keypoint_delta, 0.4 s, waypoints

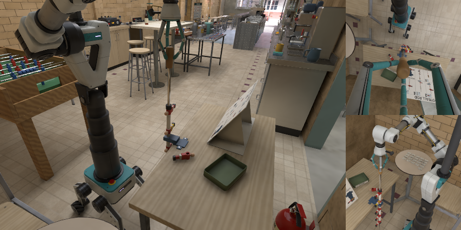R -8 207 863, 0 100 0, 72 0 70, 25, tips 0 -20 198, 15 10 198, -16 10 198. Base. Camera 661, 1 50 86, 100 -2 0

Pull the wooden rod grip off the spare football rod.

R500450501502501503496501497t500529489i466478482m535476481 B500500500
